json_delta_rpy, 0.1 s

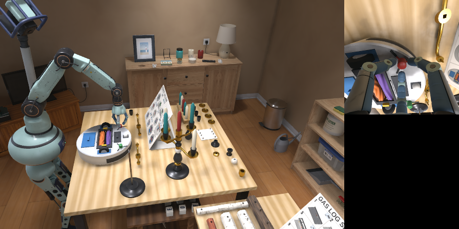R 495 -16 105, -2 -3 -100, 77 -63 1, 30, tips 0 -22 147, 21 12 147, -21 12 147. Base. Camera 560 -1471 1080, 17 83 -53, 98 -19 2

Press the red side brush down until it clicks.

{"arm": {"position": {"x": 0.4, "y": -0.7, "z": 3.1}, "grip": 0.15, "thumb": {"thumb_x": 0.0, "thumb_y": 2.6, "thumb_z": 0.0}, "index": {"index_x": -1.9, "index_y": -0.6, "index_z": 0.0}, "middle": {"middle_x": 1.4, "middle_y": -1.2, "middle_z": 0.0}}}
